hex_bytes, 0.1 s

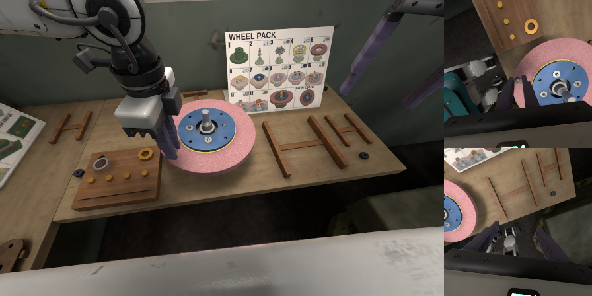R 290 180 255, 0 100 0, 93 0 -36, 96. L -117 307 218, 0 100 -1, 8 1 100, 20. Base. Head -5 54. Camera 481, 0 81 59, 100 0 0

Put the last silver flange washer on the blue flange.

8008008008008008003F770F8997AF80B7F67F4FF6800800800800800
